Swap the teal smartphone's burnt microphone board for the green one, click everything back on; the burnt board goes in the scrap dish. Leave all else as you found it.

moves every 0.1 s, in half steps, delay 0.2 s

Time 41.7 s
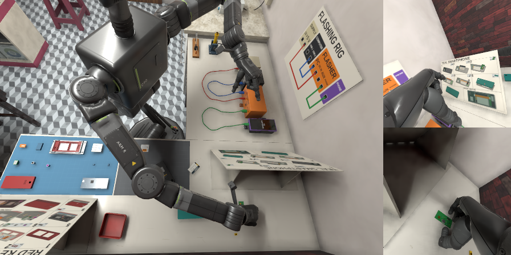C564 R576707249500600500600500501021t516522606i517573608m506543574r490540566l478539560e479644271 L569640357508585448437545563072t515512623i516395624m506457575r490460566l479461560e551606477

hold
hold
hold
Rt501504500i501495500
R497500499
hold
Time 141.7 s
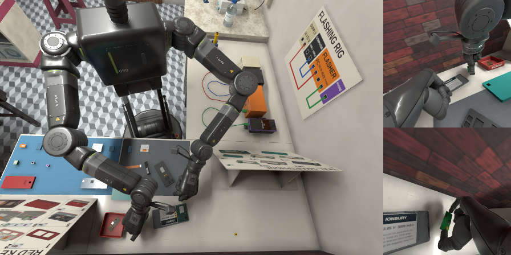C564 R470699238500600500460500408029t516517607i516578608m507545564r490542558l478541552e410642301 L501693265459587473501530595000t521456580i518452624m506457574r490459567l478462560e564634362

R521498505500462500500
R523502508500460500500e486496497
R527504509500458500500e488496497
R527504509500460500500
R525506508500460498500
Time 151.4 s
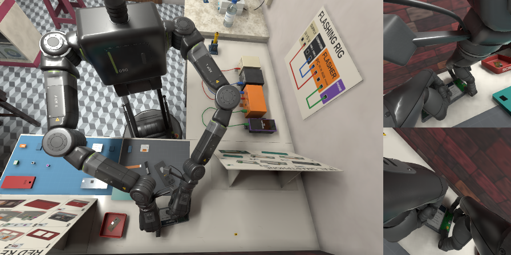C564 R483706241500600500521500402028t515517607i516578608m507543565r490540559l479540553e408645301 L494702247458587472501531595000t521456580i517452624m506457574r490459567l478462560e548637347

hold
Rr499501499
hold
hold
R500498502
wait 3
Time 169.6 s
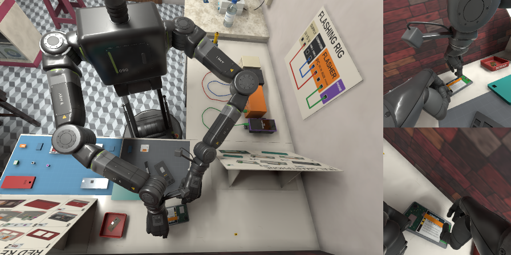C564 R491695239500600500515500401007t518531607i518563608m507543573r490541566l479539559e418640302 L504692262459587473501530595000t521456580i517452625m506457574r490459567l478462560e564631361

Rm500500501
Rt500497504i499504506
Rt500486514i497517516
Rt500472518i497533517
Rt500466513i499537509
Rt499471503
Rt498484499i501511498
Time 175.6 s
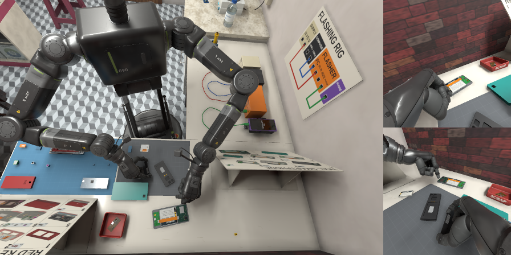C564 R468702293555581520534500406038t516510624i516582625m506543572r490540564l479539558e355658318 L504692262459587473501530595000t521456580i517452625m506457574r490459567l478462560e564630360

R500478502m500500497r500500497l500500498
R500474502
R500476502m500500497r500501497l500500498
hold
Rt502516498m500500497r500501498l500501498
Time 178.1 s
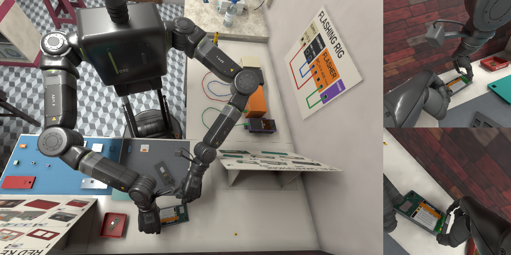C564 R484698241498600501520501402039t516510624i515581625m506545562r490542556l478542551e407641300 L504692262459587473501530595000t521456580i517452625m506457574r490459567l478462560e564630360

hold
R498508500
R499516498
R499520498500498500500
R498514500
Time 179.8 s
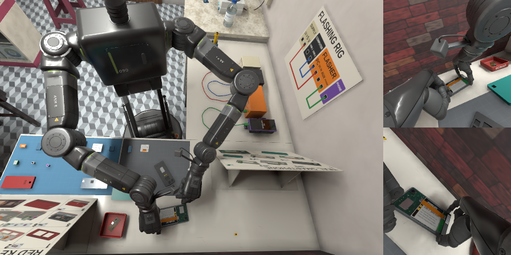C564 R484702240498600500521500402042t516507625i515584625m506545562r490542556l478542551e408643301 L504692262459587473501530595000t521456580i517452625m506457574r490459567l478462560e564630360

Rt499499500m500498507r500499504l500499503
Rm500499508r500498507l501498506
Rm500499507l500499503
R498494501m500500505r500500504l500500503
R498488501r500500502l500500502
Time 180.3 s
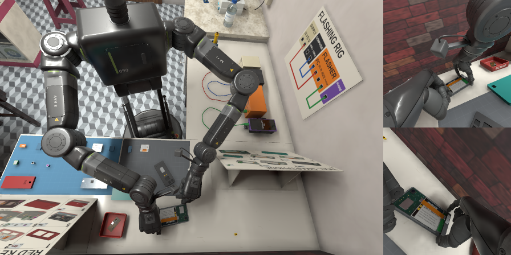C564 R484702240498600500521500402045t515505625i515588625m506544570r490541561l478540555e408643301 L504692262459587473501530595000t521456580i517452625m506457574r490459567l478462560e564630360

R498480501r500500502
R500470502m500500501r500500502e501482494
R500470502r500500502l501500501e500480494
hold
hold
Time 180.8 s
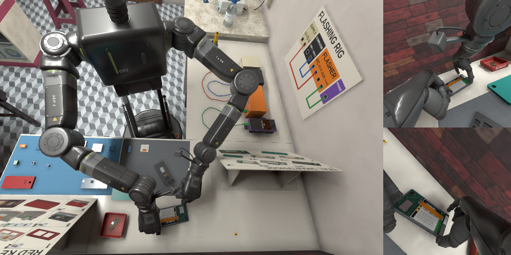C564 R484698240498600500521500402045t515505625i515588625m506543574r490541565l478540558e408642300 L504692262459587473501530595000t521456580i517452625m506457574r490459567l478462560e564630360

Rl500499501
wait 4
R496496501
hold
hold
hold
R487484511499502496500t500497500i500504500 L480502483
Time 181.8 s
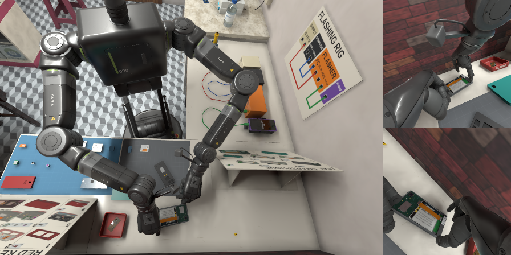C564 R483697240498600500521500402045t515505625i515588625m506543574r490540566l478539560e407640299 L504692262459587473501530595000t521456580i517452625m506457574r490459567l478462560e564630360

R472470522500504490500t500491500i500509500 L460506463
R447472538503510478500t500489500i500511500 L440510444
R428486550504512468500 L433510436
R415498561505516462500 L433510436
R412498565506516460500 L440510442500498498500
R413498567506516460500e365524537 L452512453
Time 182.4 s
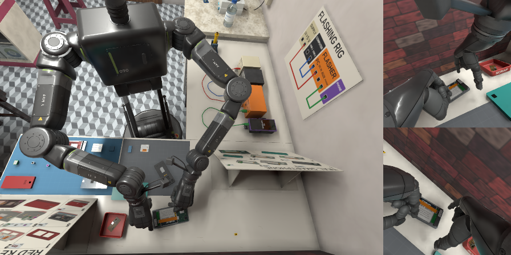C564 R476693247510599500516498401062t515495625i515599625m506543574r490540566l478539560e392642299 L495694253458587473501530595000t521456580i517452625m506457574r490459567l478462560e554632351

R418500566505514462500e371518546 L462514462
R425502562505514462500e384514552 L477518476
R435508554506512467500 L490524489
R455520538503508478500 L498524500
R476528523 L501520502
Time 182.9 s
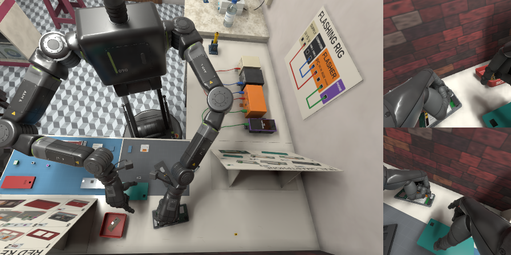C564 R458693262541591499503497400063t515494625i515600625m506543574r490540566l478539560e361647310 L483698242459587473501530596000t521456580i517452625m506457574r490459567l478462560e539633341

R494522509500500498500 L501514502
L503514503
L503518503
L501522502
hold
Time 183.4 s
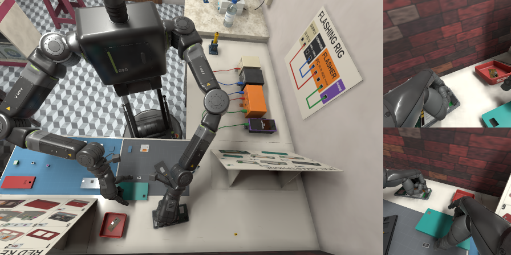C564 R452697268550586498499498400063t515494625i515600625m506543574r490540566l478539560e352650316 L482701242459587473501530595000t521456580i518453624m506457574r490459567l478462560e537637341

hold
hold
hold
Li499498501
R504500499
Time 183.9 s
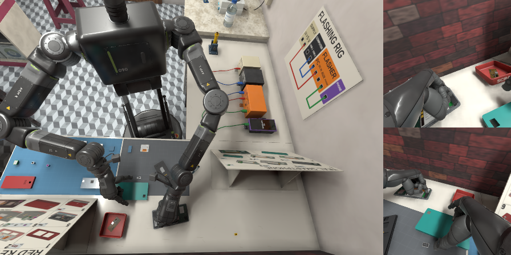C564 R452697268550587498499498400063t515494625i515600625m506543574r490540566l478539560e352650316 L482701241459587472501531595000t521456580i518454624m506457574r490459567l478462560e537637341

Li499497501
R504500499 L503520505
Li499496501
hold
hold
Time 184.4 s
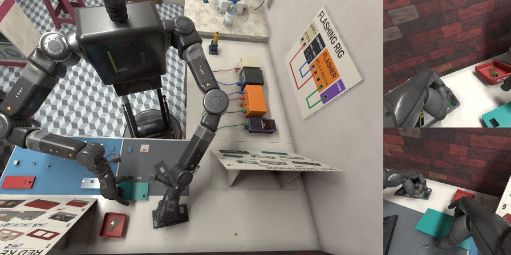C564 R452697268550587498499498400063t515494625i515600625m506543574r490540566l478539560e353650316 L482701242459587472501531595000t521456580i517453624m506457574r490459567l478462560e537637341

R502512500 Li499495501
R502522500500502500500
R502528500
R502522500
hold
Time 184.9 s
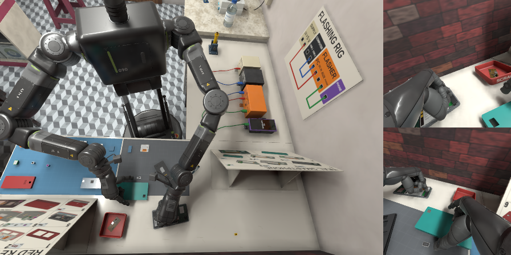C564 R452700268550587498498498400063t515494625i515600625m506543574r490540566l478539560e353651316 L482701242459587472501531595000t521456580i517454624m506457574r490459567l478462560e537637341

R502504500 Li498494502
hold
hold
hold
Rt500505500i500495500
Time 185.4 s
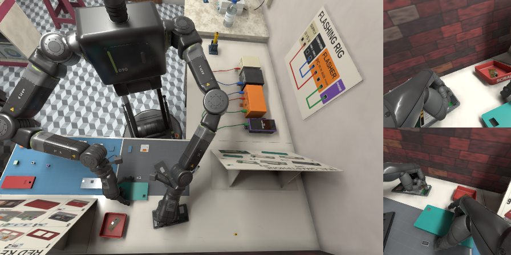C564 R452702268550586498498499400063t515494625i515600625m506543574r490540566l478539560e353653317 L482701242459587472501531595000t521456580i517453624m506457574r490459567l478462560e537637341

hold
Ri500496500
Rt499505500i500496500 Li498494502
Rt499505500i500496500
Rt499505500i500496500
Rt499505500i500496500
Rt499506500i500496500
Ri500496500
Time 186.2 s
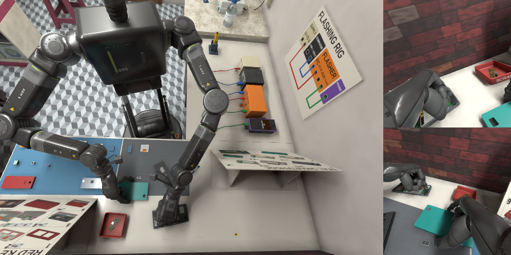C564 R452702268550586498498499400052t516500624i515591626m506543574r490540566l478539560e353653317 L482701242459587472501531595000t521456580i517452624m506457574r490459567l478462560e537637341

Rt499506500i500496500
Rt499504500i500498500
Rt499509500i500492500m500500498r500500498l500500498
Rt499515500i501487500m500500497r500500497l501500497
Rt499516500i501486500m500500497
R500500498t499517499i501485499m500500497r500500497l501501497
R500498498m500500497r500500497
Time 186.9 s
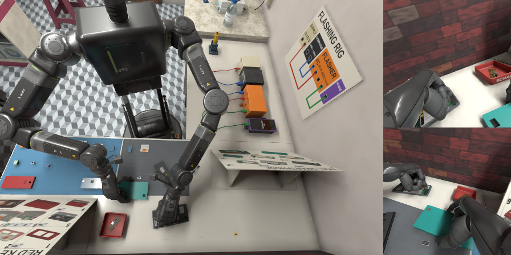C564 R452702268550586498498499400046t516504624i515586626m506543572r490540564l479539557e353653317 L482701242459587472501531595000t521456580i517452624m506457574r490459567l478462560e537637341

R502492499m500500497l501501498
R502486499t500517500m500500497r500500497l500500498
R502478499
R500474498t501516500m500500497r500501497l500500498
R502476499
Rm500500497r500501498l500501498 Li498493502
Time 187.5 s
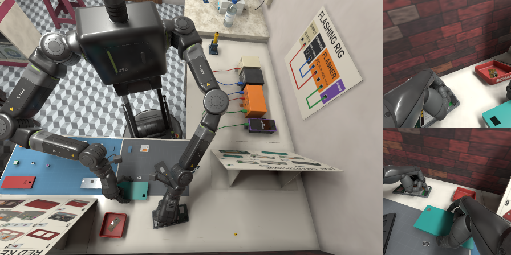C564 R452700268550586498498498400045t515505624i515587625m506543567r490540560l479540554e353652316 L482701242459587472501531595000t521456580i517453624m506457574r490459567l478462560e537637341

hold
Rm500501498r500501498
hold
hold
hold
R500500498
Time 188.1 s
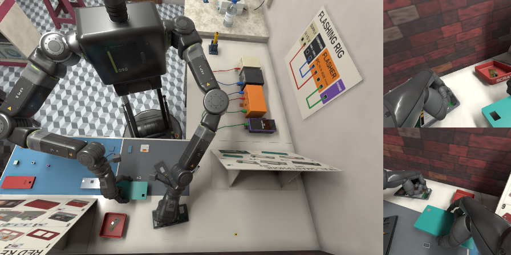C564 R452697268550586498498498400046t515505624i515587625m506544563r490542556l478541551e353651316 L482701242459587472501531595000t521456580i517452624m506457574r490459567l478462560e537637341

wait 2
R512480493 L503504503
R525462482500498500500e520482478 L505488503
R554462464500494500500 L516468512502496500500
R576480451500488500500 L531454526500492500500i500501500e549482527
R592492447500486500500 L555460551500486500500i501505499
R595492443500486500500 L576472568500480500500i501506498
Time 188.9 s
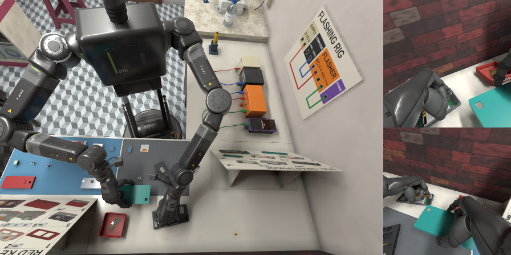C564 R458692262550586499501499400046t515505624i515587625m506544563r490542556l478541551e356649312 L484698243459587473499530595000t521456580i516446626m506457574r490459567l478462560e539636342

R595494441500486500500t502516500r499501499l500501500 L586484577500478502500
R596496437500486500500 L583484572500478500500
R591496440498488500500 L571488563500480500500e557508568
R584498443498490500500 L557490553500484500500e544500554
R570500451498490500500 L543494542500488500500
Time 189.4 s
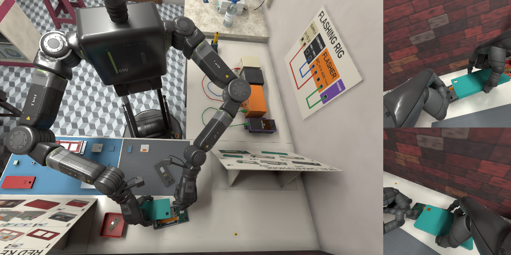C564 R481691247550587506513500401046t516505624i515587625m506544563r490543556l478542551e378648303 L503692257465587466484530594000t521456580i518454624m506457574r490459567l478462560e559639357

R557504461498490500500 L530494530500492500500
R537512474 L517496516
R522520485
R508516494
hold
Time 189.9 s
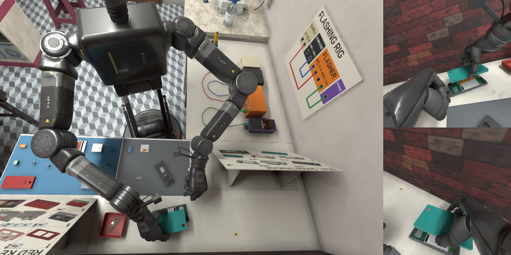C564 R495693237549587509520499402046t516505625i515587625m506544563r490543556l478542551e399646301 L512691264467587463476530592000t521456580i518454624m506457574r490459567l478462560e567639367

R496500501
Re500494498
hold
hold
hold
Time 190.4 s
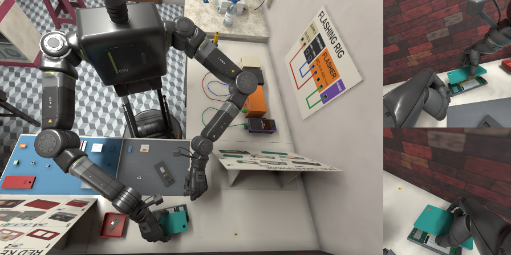C564 R495695236549587509520499402046t516505625i515587625m506544563r490543556l478542551e401647301 L512691264467587463476530592000t521456580i518454624m506457574r490459567l478462560e567639367

hold
hold
R495496503
R495494505
hold
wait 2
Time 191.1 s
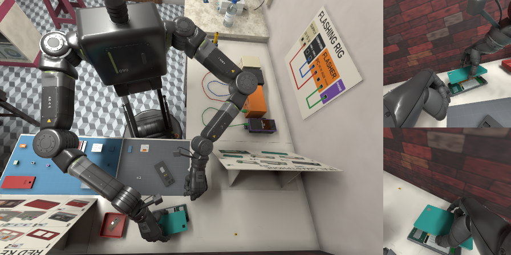C564 R495694236549587509520499402046t516505625i515587625m506544563r490543556l478542551e400646301 L512691264467587463476530592000t521456580i518454624m506457574r490459567l478462560e567639367

R500504516499498498500
R501510531495494497500t499516499
R501516539493492494500
R500516535493494494500
R498518524497496495500
R500520516
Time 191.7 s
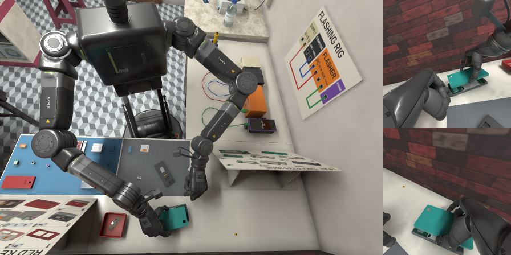C564 R495696241551586508523495403046t515505624i515587625m506544563r490543556l478542551e396650302 L512691264467587463476530592000t521456580i518454624m506457574r490459567l478462560e567639367

R499518506
R499516504
R502508499t502516500
R507502498
R511498497
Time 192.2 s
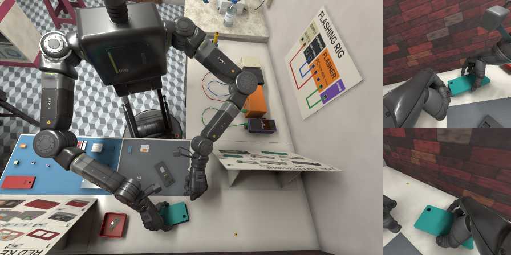C564 R496701244552585508524494403046t515505624i515587625m506544563r490543556l478542551e396652303 L512691264467587463476530592000t521456580i518454624m506457574r490459567l478462560e567639367

R511498499
R509500498501500502500
R502500499503500505500
R500500500505500505500
R498500501507500506500
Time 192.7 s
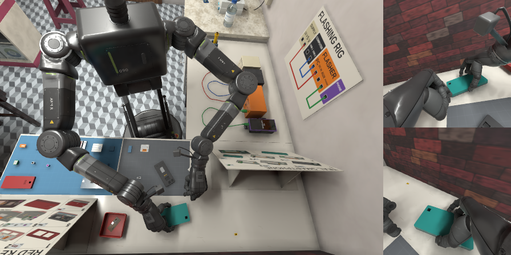C564 R498701243552585508524494403046t516505624i515587625m506544563r490543556l478542551e399652303 L512691264467587463476530592000t521456580i518454624m506457574r490459567l478462560e567639367

hold
hold
hold
Rt500508500i501492500
Rt501500500i499500500
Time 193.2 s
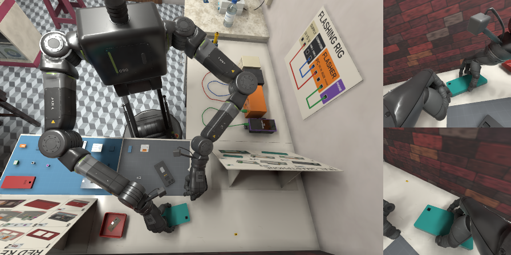C564 R498702243549587511525499403046t516505624i515587625m506544563r490543556l478542551e401650302 L512691264467587463476530592000t521456580i518454624m506457574r490459567l478462560e567639367

Rt500499500i500501500
Rt500498500i500501500
Rt500498500i500502500
R500498502t500497500i500503500
Rt499494500i500507500m500499504r500499504l501498502
Rt499496500m500500506l500499503
Rt499498500i500503500m500500506r500498507l501498506
Rm500500506l500500504
R500494502m500500505r500500504l500500502
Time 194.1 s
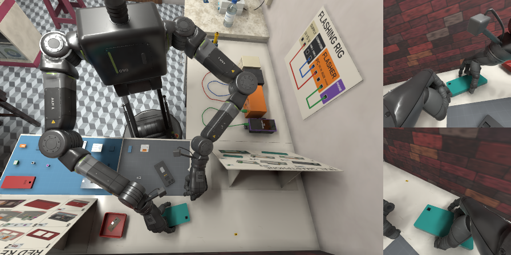C564 R498702243549587511525499403057t516498624i515595625m506544568r490542559l478540553e401651302 L512691264467587463476530592000t521456580i518454624m506457574r490459567l478462560e567639367

R498488501m500500504r500500502l500500502
R498480501r500500502
R498470501
R498470501r500500502l501500501
hold
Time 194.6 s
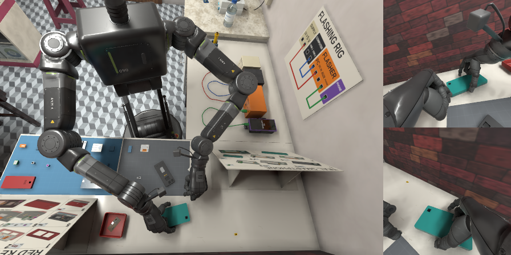C564 R498700243549587511525499403057t515498624i515595625m506544574r490541565l478540558e401650302 L512691264467587463476530592000t521456580i518454624m506457574r490459567l478462560e567639367

hold
R500498502l500499501
hold
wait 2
R487478501496500501500e487486493 L483502477500508500500
R476462498492500500500e469480490 L467508451500518500500
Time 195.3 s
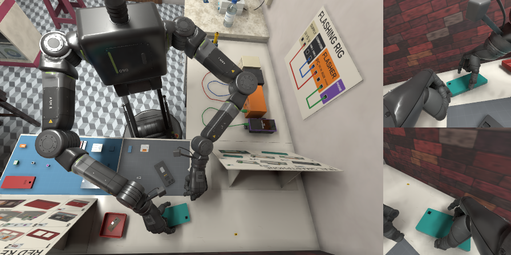C564 R498697243549587511525499403057t515498624i515595625m506544574r490541566l478539560e400649302 L512691264467587463476530592000t521456580i518454624m506457574r490459567l478462560e567639367

R458454496479498501500 L454512429500524500500
R442464494470498503500 L453516424500526500500
R431468495462496503500 L455516431500524500500
R427468494462496503500 L465514444498520500500
R429468497462496503500 L478516464498512500500
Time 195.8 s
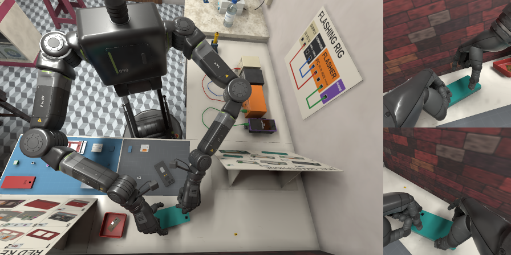C564 R489690241547588498525485404057t515498624i515595625m506544574r490541566l478539560e391646301 L503695251461587469491529595000t521456580i518454624m506457574r490459567l478462560e558636356

R431468495464496503500 L490522481
R441476498468496502500 L499524496
R451478496473496501500 L501522502500500500500
R471488499483498502500 L501514502
R487494501 L499514504i500498501
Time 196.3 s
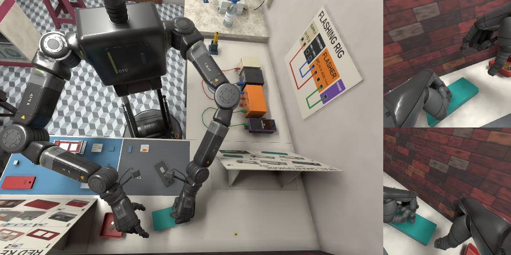C564 R473683240544586474529459414057t515498624i515595625m506544574r490541566l478539560e373648305 L499700244459587472498530595000t521456580i518454624m506457574r490459567l478462560e547632346

L499518504
L499522504
L499526504i499497501
L499530504i499496501
L499532506
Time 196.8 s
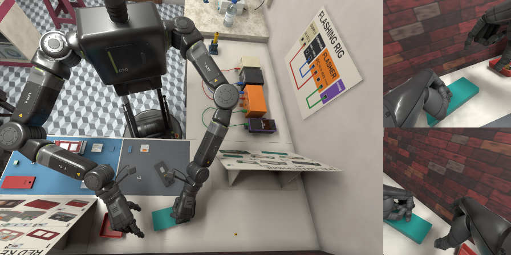C564 R471682240543585470530455416057t515498624i515595625m506544574r490541566l478539560e369649306 L499700244459586471498531595000t521456580i518455624m506457574r490459567l478462560e546634346

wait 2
Li499495502
hold
R503500497
R503502495 Li498495502
R503502495 Li498494502
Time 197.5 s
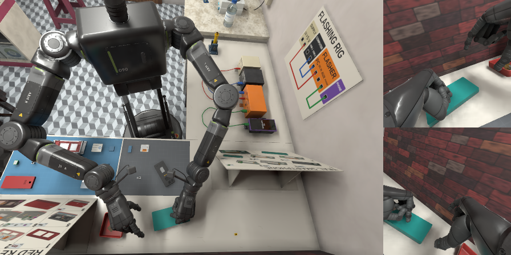C564 R470682240543585470530455416057t515498624i515595625m506544574r490541566l478539560e369649306 L499701244459586470498532595000t521456580i518454624m506457574r490459567l478462560e546635346

L499530504
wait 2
Li498493502
L499524504
L499504504i498492502
L500484506
L505462514500498498500
